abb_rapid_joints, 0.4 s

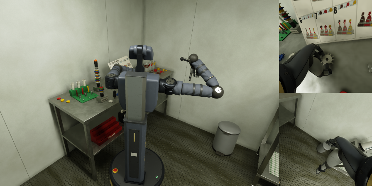R joints 111 98 -66 133 -95 108 -123, 330 -430 1084, 0 0 -100, 87 -50 0, 96, tips 15 -12 123, 21 106 124, 4 106 125, -13 107 122, -28 104 102. L joints 90 11 -113 62 67 -92 157, 672 175 805, 33 3 -94, 10 -100 1, 17, tips 20 -25 107, 17 -70 107, 6 -44 66, -10 -40 58, -21 -40 53. Torso joints 601. Base. Camera -1067 -161 1613, 88 13 -46, 15 -99 2
T_ROB_R: MoveAbsJ [111.4,98.1,-65.8,133.0,-95.0,108.0,-122.7], vmax, fine, tool0;
T_ROB_R: g_MoveTo 96.0;
T_ROB_R: Set_thumb [14.9,-12.1,123.1];
T_ROB_R: Set_index [21.1,105.6,124.2];
T_ROB_R: Set_middle [4.0,106.3,125.3];
T_ROB_R: Set_ring [-12.5,106.7,121.6];
T_ROB_R: Set_little [-28.1,104.4,102.2];
T_ROB_L: MoveAbsJ [89.7,11.4,-113.5,62.4,67.0,-92.3,156.8], vmax, fine, tool0;
T_ROB_L: g_MoveTo 17.3;
T_ROB_L: Set_thumb [19.6,-24.6,107.3];
T_ROB_L: Set_index [16.9,-70.3,106.8];
T_ROB_L: Set_middle [6.4,-43.6,65.6];
T_ROB_L: Set_ring [-9.6,-39.9,58.3];
T_ROB_L: Set_little [-21.2,-40.3,52.8];
Set_torso [601.1];
Set_base [0.0,0.0,0.0];

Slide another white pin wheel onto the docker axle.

T_ROB_R: MoveAbsJ [111.3,98.1,-65.9,133.1,-95.0,107.9,-122.6], vmax, fine, tool0;
T_ROB_R: Set_thumb [14.9,-12.0,123.1];
T_ROB_L: MoveAbsJ [100.6,20.3,-113.2,77.7,66.6,-90.0,146.3], vmax, fine, tool0;
T_ROB_L: g_MoveTo 3.1;
T_ROB_L: Set_thumb [17.7,-30.0,104.5];
T_ROB_L: Set_index [18.0,-63.6,105.0];
T_ROB_L: Set_middle [6.3,-43.6,62.6];
T_ROB_L: Set_ring [-10.0,-41.3,56.0];
T_ROB_L: Set_little [-21.4,-41.9,50.2];
Set_torso [602.0];
